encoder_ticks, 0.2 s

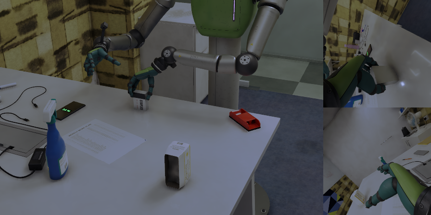R joints -7 37 15 108 87 -29 31, 549 -344 277, 53 83 -19, 85 -51 15, 96, tips 15 -12 123, 21 106 124, 4 106 125, -13 107 122, -28 104 102. L joints 45 -8 -90 87 15 -55 -4, 365 -285 66, 53 -5 -85, 9 100 -1, 57, tips 15 -10 125, 21 -82 126, 4 -82 126, -12 -77 122, -28 -78 109. Camera 2075 488 984, -82 -33 -46, -35 94 -4
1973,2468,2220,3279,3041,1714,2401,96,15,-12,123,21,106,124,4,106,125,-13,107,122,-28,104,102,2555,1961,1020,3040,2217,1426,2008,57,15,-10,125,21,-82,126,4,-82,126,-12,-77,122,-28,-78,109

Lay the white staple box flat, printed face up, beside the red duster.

1973,2468,2220,3279,3041,1714,2401,96,15,-12,123,21,106,124,4,106,125,-13,107,122,-28,104,102,2555,1961,1020,3040,2217,1426,2008,42,15,-16,124,21,-78,125,4,-79,125,-12,-76,122,-28,-78,109
